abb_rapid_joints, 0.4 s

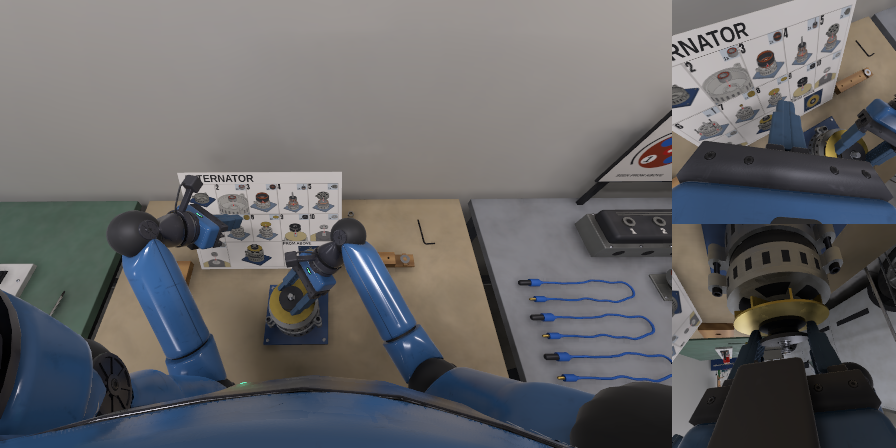R joints -33 8 98 45 -103 100, 330 131 141, -40 57 -72, -82 -57 0, 58. L joints 29 -3 136 39 -104 139, 456 264 266, 59 -38 -71, -53 -85 1, 0. Torso joints 787. Base. Camera 99 5 848, 53 4 -84, 8 -100 0
T_ROB_R: MoveAbsJ [-33.0,8.3,98.3,45.4,-103.2,100.2], vmax, fine, tool0;
T_ROB_R: g_MoveTo 57.6;
T_ROB_L: MoveAbsJ [28.5,-2.8,135.6,39.3,-103.5,139.1], vmax, fine, tool0;
T_ROB_L: g_MoveTo 0.0;
Set_torso [786.5];
Set_base [0.0,0.0,0.0];

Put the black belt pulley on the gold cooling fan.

T_ROB_R: MoveAbsJ [-33.0,8.3,98.1,45.3,-103.2,100.2], vmax, fine, tool0;
T_ROB_R: g_MoveTo 69.7;
T_ROB_L: g_MoveTo 0.2;
Set_base [0.0,0.1,0.0];
